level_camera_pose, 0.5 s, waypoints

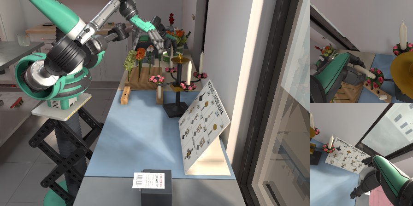R -32 273 1019, -1 100 0, 97 1 -23, 96, tips 15 -12 123, 21 106 124, 4 106 125, -13 107 122, -28 104 102. L 101 420 1452, 9 100 2, -69 7 -72, 11, tips 15 -33 124, 24 -61 125, 6 -57 124, -10 -43 56, -22 -42 51. Base. Camera 743, 0 46 89, 100 -1 0
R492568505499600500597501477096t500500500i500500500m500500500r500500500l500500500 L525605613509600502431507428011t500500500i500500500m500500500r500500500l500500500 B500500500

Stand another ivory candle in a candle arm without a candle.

L525609613509600502432507427000t504482494i498513496m500506497l501501501
